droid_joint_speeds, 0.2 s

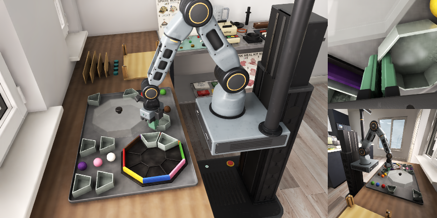R joints -2 23 131 -1 25 47, 394 10 35, 0 0 -100, -71 -70 0, 4. Torso joints 434. Base. Camera 419 869 753, -7 -80 -59, -99 12 -5

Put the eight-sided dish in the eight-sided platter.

[0.00, 0.00, 0.00, 0.00, 0.00, 0.00, 1.00, 0.000, 0.000, 0.000, 0.00]
